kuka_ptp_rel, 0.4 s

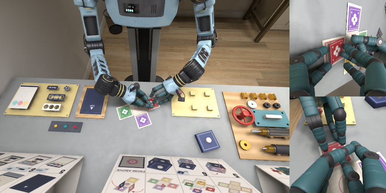R joints 10 6 -23 98 -122 81 -154, 416 45 834, -1 81 -58, 100 2 0, 0, tips 19 23 123, 19 32 139, -19 10 139, -19 -10 139. L joints -8 26 -14 122 54 -72 138, 400 86 831, 28 -65 -70, 27 -65 71, 30, tips 19 20 131, 19 -26 131, -19 -20 131, -19 20 131. Torso joints 688. Base. Camera 744 50 1445, -50 -3 -87, -5 100 0

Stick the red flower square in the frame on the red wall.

R: PTP_REL {A1 0.23, A2 0.05, A3 -0.04, A4 1.16, A5 -0.05, A6 0.67, A7 1.16}
L: PTP_REL {A1 -0.69, A2 4.32, A3 1.88, A4 4.69, A5 2.11, A6 -0.74, A7 -6.14}
L: GRIP(51.0)
L: SET_thumb({thumb_x 0.0, thumb_y 5.5, thumb_z 0.0})
L: SET_index({index_x 0.0, index_y -2.3, index_z -0.3})
L: SET_middle({middle_x 0.0, middle_y -6.0, middle_z 0.1})
L: SET_ring({ring_x 0.0, ring_y 5.6, ring_z 0.0})
